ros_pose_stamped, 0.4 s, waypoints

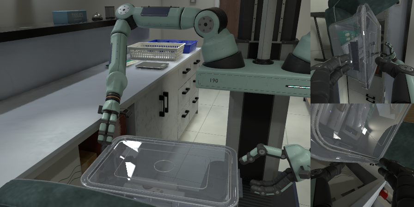R 481 -527 700, 73 17 -66, 54 44 72, 96, tips 0 -60 177, 15 58 178, -15 58 178. L 475 -1 686, 9 -90 -42, 5 -42 91, 72, tips 0 48 176, 15 -46 178, -15 -47 178. Camera 1262 -17 1188, -88 -34 -34, -36 93 -2
right_pose: {position: {x: 0.4813, y: -0.5268, z: 0.7000}, orientation: {x: 0.451, y: 0.791, z: 0.280, w: 0.305}}
right_gripper: {position: 0.0957}
right_thumb: {thumb_x: 0.0000, thumb_y: -0.0600, thumb_z: 0.1767}
right_index: {index_x: 0.0152, index_y: 0.0582, index_z: 0.1783}
right_middle: {middle_x: -0.0152, middle_y: 0.0582, middle_z: 0.1780}
left_pose: {position: {x: 0.4747, y: -0.0009, z: 0.6865}, orientation: {x: 0.842, y: 0.045, z: 0.026, w: 0.537}}
left_gripper: {position: 0.0717}
left_thumb: {thumb_x: 0.0000, thumb_y: 0.0477, thumb_z: 0.1764}
left_index: {index_x: 0.0152, index_y: -0.0465, index_z: 0.1780}
left_middle: {middle_x: -0.0152, middle_y: -0.0465, middle_z: 0.1779}

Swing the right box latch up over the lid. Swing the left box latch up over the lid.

right_pose: {position: {x: 0.4875, y: -0.5118, z: 0.6640}, orientation: {x: 0.449, y: 0.789, z: 0.329, w: 0.260}}
right_thumb: {thumb_x: 0.0000, thumb_y: -0.0598, thumb_z: 0.1771}
right_index: {index_x: 0.0152, index_y: 0.0581, index_z: 0.1785}
right_middle: {middle_x: -0.0152, middle_y: 0.0582, middle_z: 0.1783}
left_pose: {position: {x: 0.4775, y: -0.0320, z: 0.6571}, orientation: {x: 0.842, y: 0.045, z: 0.026, w: 0.537}}
left_gripper: {position: 0.0715}
left_thumb: {thumb_x: 0.0000, thumb_y: 0.0472, thumb_z: 0.1769}
left_index: {index_x: 0.0152, index_y: -0.0456, index_z: 0.1780}
left_middle: {middle_x: -0.0152, middle_y: -0.0457, middle_z: 0.1779}
